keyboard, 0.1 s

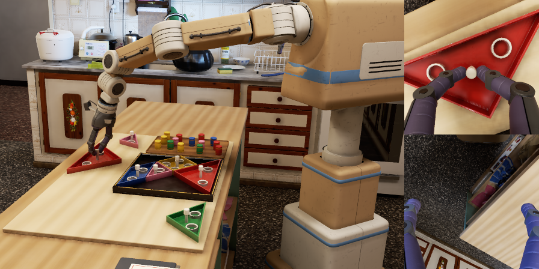R 364 258 1865, 0 100 0, -89 0 -46, 126, tips 0 -74 146, 0 74 147. L -322 540 1466, -25 96 15, 49 0 87, 11, tips 0 14 147, 0 -13 148. Base. Camera 1430, 1 31 95, 100 -3 0

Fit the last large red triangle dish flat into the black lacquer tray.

L> x11 thumb 0 -8 -5 index 0 12 -7
